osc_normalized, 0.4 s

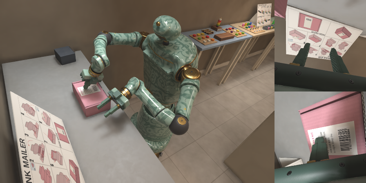R 626 -47 955, 34 -26 -91, -94 0 -35, 0. L 624 189 992, 94 16 -31, -17 98 -1, 50. Base. Camera 849 699 1636, -47 -58 -67, -84 53 13

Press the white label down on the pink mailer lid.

[-0.046, 0.002, -0.079, 0.000, 0.000, 0.000, 0.99, 0.000, 0.000, 0.000, 0.000, 0.000, 0.000, 0.08, 0.000, 0.000, 0.000]
